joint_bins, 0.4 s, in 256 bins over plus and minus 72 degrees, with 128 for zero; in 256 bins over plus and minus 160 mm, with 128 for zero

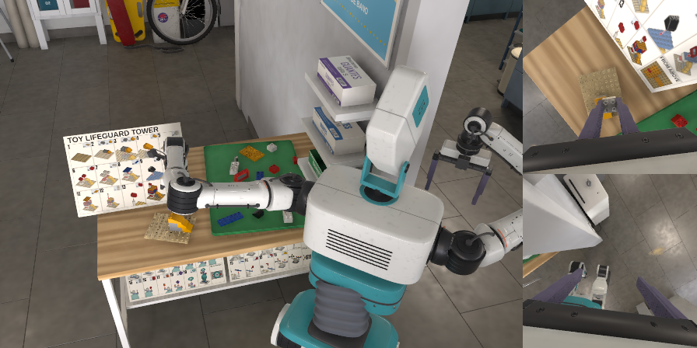R joints 107 42 -65 115 -61 115 -97, 330 -174 303, 0 0 -100, 0 -100 0, 128. L joints 73 140 -87 103 -86 76 67, 53 682 104, -2 12 -99, 97 23 0, 30. Torso joints 262. Base. Camera -895 -132 1246, 69 34 -64, 46 -89 2

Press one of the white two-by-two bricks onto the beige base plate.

128 128 128 128 128 128 128 255 134 134 115 116 127 122 118 41 128 128 128 128
